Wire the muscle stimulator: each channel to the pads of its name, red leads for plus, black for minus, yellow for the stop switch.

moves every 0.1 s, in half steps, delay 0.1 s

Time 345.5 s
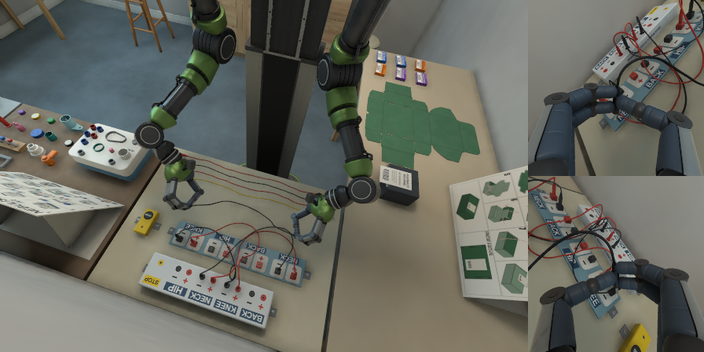C558 R453666321529535411434440455000t500491626i512508630m488509630e466605431 L530671302437539434455552573000t500509626i512492630m488491630e557604403

R560472460474510467500 L450480470485484540500
R553476464478512464500 L451482463487484539500
R551480468482514464500 L449486452489482540500
R546480469484516463500 L449488445493482538500
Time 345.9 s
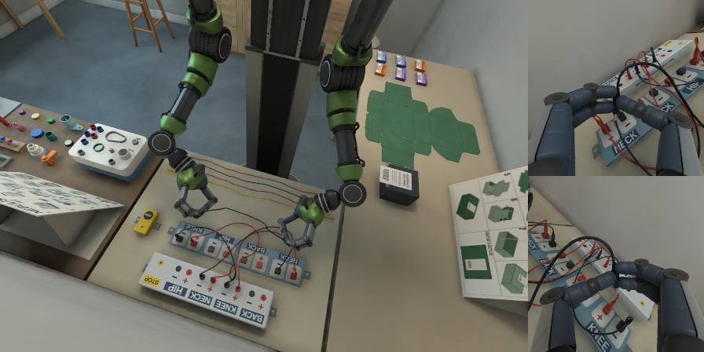C558 R463661313528515405420449469000t500491626i512508630m488509630e463605431 L521667297437518425437545564000t500509626i512492630m488491630e559605401

R547480470487518464500 L446492437496480535500
R548480468488518462500 L446492432498478534500
R550480466491518463500 L443492427501476535500
R549480465496518463500t500516490i500483488m500482487 L443492427504474533500
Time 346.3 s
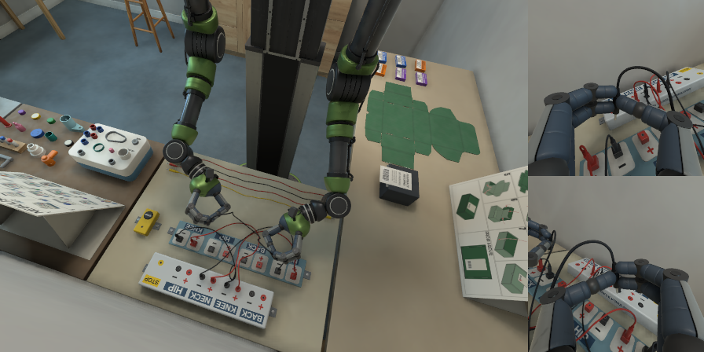C558 R470658308521503402409463480000t500491626i512508630m488509630e459605430 L513665288443504418423533555000t500509626i512492630m488491630e562606392

R542484465501520464500 L445496428506472529500
R532490461505522466500 L453500433510472524500
R519506462508522471500 L465508444513472520500
R510516468510520478500 L477516456514474515500
